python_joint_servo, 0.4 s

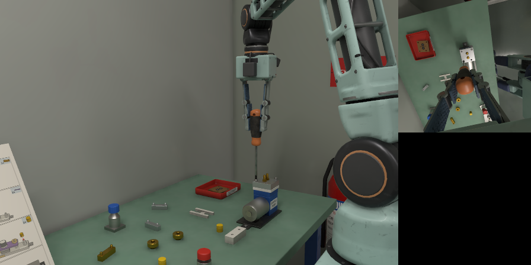R joints 16 11 -23 94 4 76 46, 386 -264 267, 0 -1 -100, -100 -7 0, 30. Torso joints 376. Base. Camera -69 605 402, 59 -79 -16, -80 -60 -2
arm.servo_j([0.280, 0.185, -0.410, 1.646, 0.070, 1.321, 0.804])
arm.gripper.move(0.030)
torso.move(0.376)
base.move(0.000, 0.000, 0.000)

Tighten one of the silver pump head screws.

arm.servo_j([0.205, 0.212, -0.495, 1.633, 0.096, 1.323, 1.606])
arm.gripper.move(0.021)
